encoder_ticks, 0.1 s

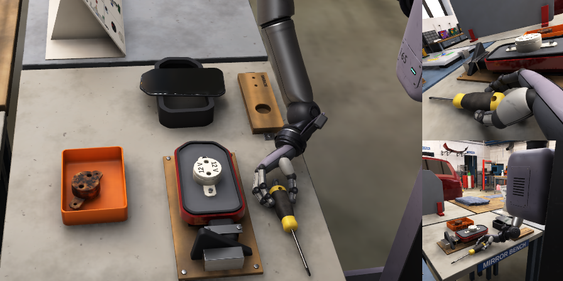R joints 73 39 32 114 -70 53 30, 321 18 19, -5 91 -42, 100 6 0, 30, tips 13 16 105, 20 59 106, 5 59 106, -8 34 55. Torso joints 809. Base. Camera 665 871 969, -17 -73 -67, -98 18 6
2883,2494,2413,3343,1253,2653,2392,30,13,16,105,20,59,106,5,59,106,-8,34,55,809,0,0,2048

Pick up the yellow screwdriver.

2883,2495,2414,3343,1253,2652,2392,14,13,16,104,20,52,106,5,59,105,-8,34,55,809,0,0,2048
